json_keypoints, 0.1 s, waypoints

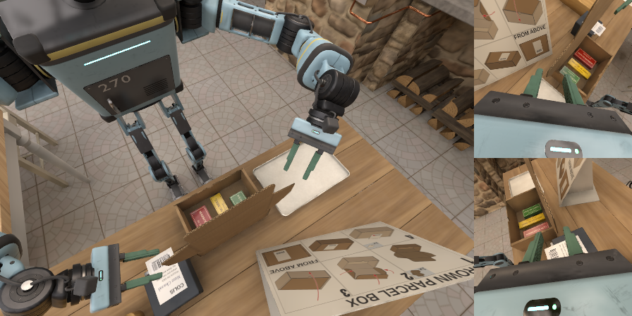R 621 -161 962, 21 81 -55, 97 -25 1, 40. L 623 242 1011, 35 -64 -69, -88 -48 0, 40. Camera 747 -5 1508, -42 24 -88, 53 85 -2
{"right": {"points": [595.6, -257.6, 1028.3, 591.6, -153.5, 961.6, 649.9, -168.4, 961.9]}, "left": {"points": [581.4, 318.2, 1093.9, 596.6, 227.4, 1011.2, 649.5, 256.2, 1011.2]}}

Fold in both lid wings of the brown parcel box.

{"right": {"points": [598.7, -242.6, 1022.6, 595.4, -137.9, 956.7, 653.6, -153.3, 956.8]}, "left": {"points": [589.2, 301.4, 1079.4, 603.9, 211.0, 996.3, 656.9, 239.8, 996.1]}}
